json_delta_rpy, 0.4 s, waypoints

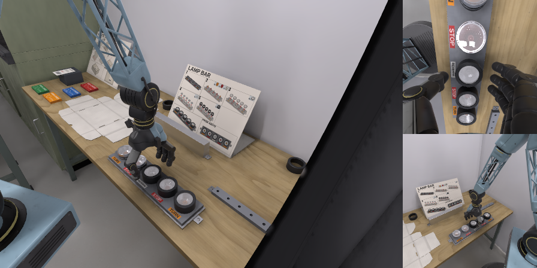R 462 -148 926, 3 -1 -100, 90 -43 3, 95, tips 0 -60 175, 30 56 178, 0 57 178, -30 56 178. Camera -55 -470 1487, 79 22 -58, 30 -95 4

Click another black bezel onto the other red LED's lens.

{"arm": {"position": {"x": 60.1, "y": 43.3, "z": 28.0}, "rotation": {"roll": 0.0, "pitch": 0.1, "yaw": 0.0}, "grip": 0.61, "thumb": {"thumb_x": 0.0, "thumb_y": 1.0, "thumb_z": 0.0}, "index": {"index_x": 0.0, "index_y": 1.0, "index_z": 0.0}, "middle": {"middle_x": 0.0, "middle_y": -0.5, "middle_z": 0.0}, "ring": {"ring_x": 0.0, "ring_y": 0.8, "ring_z": -0.5}}}
